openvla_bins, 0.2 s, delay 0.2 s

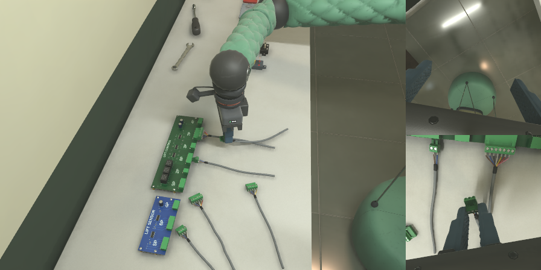R 65 1 925, 3 68 73, -12 -73 68, 14. L 393 224 515, 3 68 73, -55 -60 58, 110. Camera 1532, -2 -68 -73

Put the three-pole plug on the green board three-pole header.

112 132 136 128 137 138 0 128 128 128 128 128 128 255
